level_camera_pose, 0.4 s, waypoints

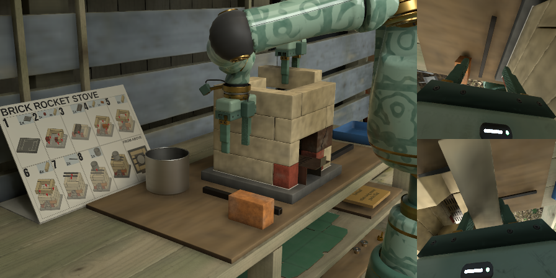R 251 251 1570, 0 100 -1, 61 0 79, 49. L 68 361 1231, 0 100 1, 62 -1 78, 76. Base. Camera 528, 0 27 96, 100 0 0
R563563642500600499561500579049 L517590558500600501562499578076 B500500500

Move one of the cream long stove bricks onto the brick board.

R567587654500600499561501579039 L517555566500600500562500578076
